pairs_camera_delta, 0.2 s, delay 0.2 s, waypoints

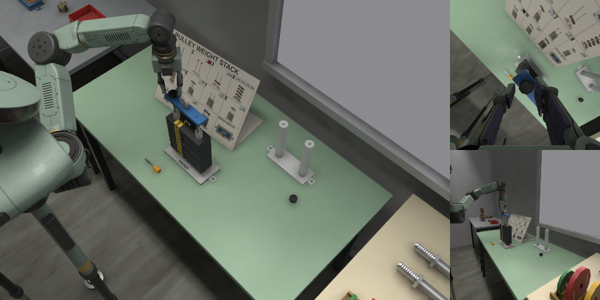R -170 -198 1436, 1 57 82, 100 -6 3, 37. Base. Camera 1418, -1 -57 -82

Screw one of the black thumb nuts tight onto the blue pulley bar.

position x=+2 y=+11 z=+11 rotation rx=-0.8 ry=-29.6 rz=-42.7 grip=-37 | base forward=+0 left=+0 turn_left=+0.0
